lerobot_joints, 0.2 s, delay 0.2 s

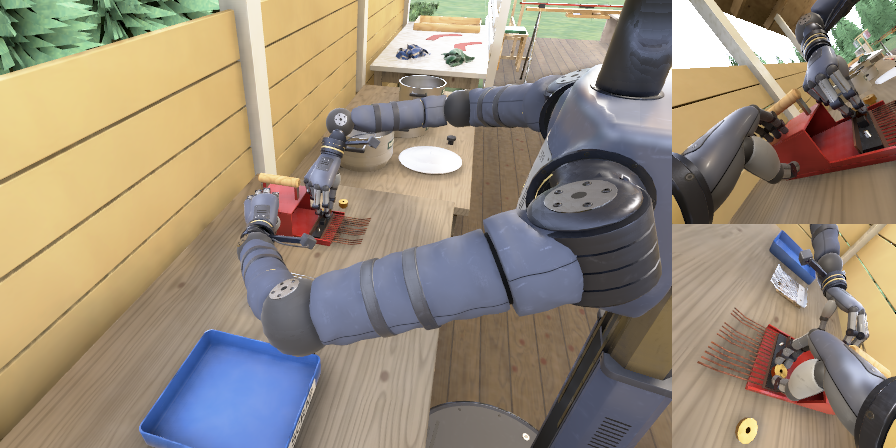R joints 63 42 -71 75 106 -67 -68, 562 -184 43, 1 2 -100, 1 100 2, 17, tips 16 31 124, 24 62 126, 7 64 125, -10 43 56, -22 41 51. L joints 64 21 -91 64 21 19 46, 650 -67 67, 35 -63 -69, -32 62 -72, 48, tips 15 -15 124, 21 -78 125, 4 -78 125, -12 -79 122, -28 -81 109. Torso joints 737. Base. Camera 157 630 628, 35 -74 -57, -91 -42 0
{"right_j1.pos": 63.2, "right_j2.pos": 42.4, "right_j3.pos": -71.3, "right_j4.pos": 75.3, "right_j5.pos": 106.1, "right_j6.pos": -67.1, "right_j7.pos": -67.5, "right_grip.pos": 18, "right_thumb_x.pos": 16.1, "right_thumb_y.pos": 30.9, "right_thumb_z.pos": 124.0, "right_index_x.pos": 24.3, "right_index_y.pos": 61.7, "right_index_z.pos": 125.6, "right_middle_x.pos": 6.5, "right_middle_y.pos": 64.3, "right_middle_z.pos": 124.8, "right_ring_x.pos": -10.0, "right_ring_y.pos": 42.9, "right_ring_z.pos": 55.8, "right_little_x.pos": -21.8, "right_little_y.pos": 41.4, "right_little_z.pos": 51.0, "left_j1.pos": 63.7, "left_j2.pos": 21.1, "left_j3.pos": -91.2, "left_j4.pos": 64.4, "left_j5.pos": 21.5, "left_j6.pos": 19.2, "left_j7.pos": 46.0, "left_grip.pos": 50, "left_thumb_x.pos": 15.1, "left_thumb_y.pos": -15.1, "left_thumb_z.pos": 124.3, "left_index_x.pos": 21.0, "left_index_y.pos": -78.1, "left_index_z.pos": 125.5, "left_middle_x.pos": 3.9, "left_middle_y.pos": -78.4, "left_middle_z.pos": 125.2, "left_ring_x.pos": -12.4, "left_ring_y.pos": -78.6, "left_ring_z.pos": 121.7, "left_little_x.pos": -27.5, "left_little_y.pos": -81.0, "left_little_z.pos": 109.3, "t1.pos": 736.8, "forward.pos": 0.0, "left.pos": 0.0, "turn_left.pos": 0.0}

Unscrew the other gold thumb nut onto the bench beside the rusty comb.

{"right_j1.pos": 66.9, "right_j2.pos": 31.7, "right_j3.pos": -71.4, "right_j4.pos": 57.8, "right_j5.pos": 108.9, "right_j6.pos": -87.5, "right_j7.pos": -95.6, "right_grip.pos": 3, "right_thumb_x.pos": 14.7, "right_thumb_y.pos": 40.6, "right_thumb_z.pos": 121.2, "right_index_x.pos": 23.3, "right_index_y.pos": 56.8, "right_index_z.pos": 124.2, "right_middle_x.pos": 6.4, "right_middle_y.pos": 60.3, "right_middle_z.pos": 123.5, "right_ring_x.pos": -10.1, "right_ring_y.pos": 43.5, "right_ring_z.pos": 55.4, "right_little_x.pos": -21.4, "right_little_y.pos": 41.3, "right_little_z.pos": 51.0, "left_j1.pos": 64.0, "left_j2.pos": 20.3, "left_j3.pos": -93.1, "left_j4.pos": 62.9, "left_j5.pos": 21.4, "left_j6.pos": 19.1, "left_j7.pos": 47.3, "left_grip.pos": 35, "left_thumb_x.pos": 15.2, "left_thumb_y.pos": -14.6, "left_thumb_z.pos": 124.5, "left_index_x.pos": 21.0, "left_index_y.pos": -76.3, "left_index_z.pos": 125.4, "left_middle_x.pos": 4.8, "left_middle_y.pos": -58.7, "left_middle_z.pos": 120.6, "left_ring_x.pos": -12.5, "left_ring_y.pos": -79.3, "left_ring_z.pos": 121.6, "left_little_x.pos": -27.6, "left_little_y.pos": -81.2, "left_little_z.pos": 109.3, "t1.pos": 736.1, "forward.pos": -0.2, "left.pos": 0.0, "turn_left.pos": 0.0}
